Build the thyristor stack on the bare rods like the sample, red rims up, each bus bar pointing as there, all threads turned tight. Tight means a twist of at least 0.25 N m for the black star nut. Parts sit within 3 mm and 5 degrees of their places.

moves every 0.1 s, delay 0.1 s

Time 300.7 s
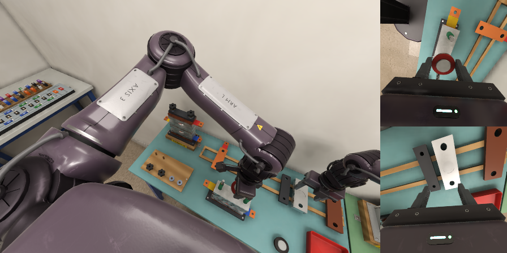C550 R625671293499600500580500440065e619556233 L542644289499600500527500596053e487540324

R512514504500492500500e492515512 L497523499
R506505502500495500500e494508509 L498510499
L498502499
L498499500
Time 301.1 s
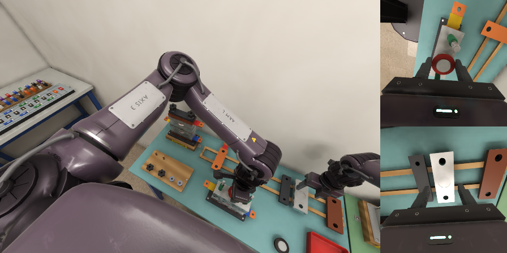C550 R633678295499600500587500451065e617562237 L542655288500600500527500596053e489548324

hold
hold
hold
hold
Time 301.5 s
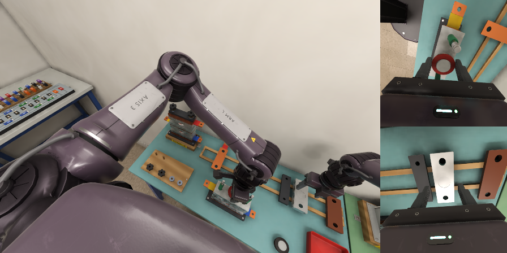C550 R633678295500600500588500452065e617562237 L542656289500600500527500596053e489548324

R497499500 L498499500
hold
hold
L498498500
hold
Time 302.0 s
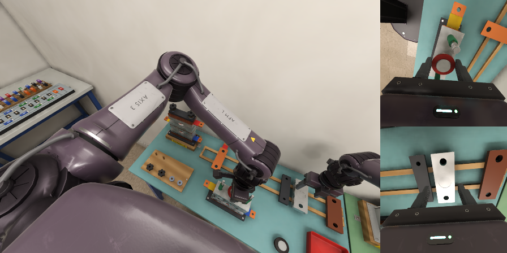C550 R632678296500600500588500452065e617562237 L542656289500600500527500596053e489548324

R499502499 L499500500
R500511498 L499504499
R501519497 L499507499
R500522498 L499507500
